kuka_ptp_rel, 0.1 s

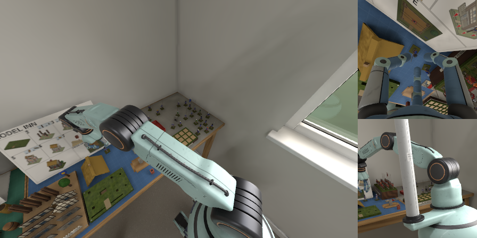R joints -23 54 52 -8 62 112, 628 252 87, 11 -3 -99, 8 -100 4, 32, tips 0 -24 146, 21 12 147, -21 12 147. Torso joints 268. Base. Head -41 46. Camera 34 157 698, 53 -46 -72, -65 -76 0

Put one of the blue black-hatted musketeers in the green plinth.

PTP_REL {A1 0.03, A2 0.45, A3 0.17, A4 -0.04, A5 -0.61, A6 0.07}
GRIP(31.0)
SET_thumb({thumb_x 0.0, thumb_y 1.1, thumb_z 0.0})
SET_index({index_x -1.2, index_y -1.2, index_z -0.1})
SET_middle({middle_x 1.2, middle_y -1.2, middle_z -0.1})
